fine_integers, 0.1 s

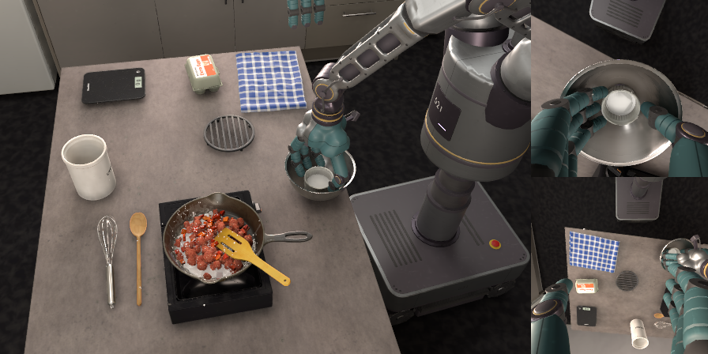R 620 -224 453, 0 0 -100, 0 100 0, 202, tips 0 -119 232, 37 116 235, 0 116 235, -37 116 235. L 630 119 64, 0 0 -100, -34 94 0, 88, tips 0 61 232, 37 -36 234, 0 -55 234, -37 -42 235. Camera 1090 1095 1296, -19 -62 -76, -96 28 1
62047,-22449,45303,2,-31397,12,20170,0,-11906,23206,3685,11643,23469,0,11643,23469,-3685,11643,23469,62963,11892,6367,5385,-30926,56,8760,0,6136,23183,3685,-3634,23442,0,-5455,23428,-3685,-4229,23483

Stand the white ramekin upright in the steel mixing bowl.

62065,-22462,45298,3,-31407,17,20170,0,-11900,23209,3685,11633,23474,0,11633,23474,-3685,11633,23473,62961,11877,6369,5383,-30928,71,8803,0,6155,23185,3685,-3641,23434,0,-5485,23425,-3685,-4225,23474
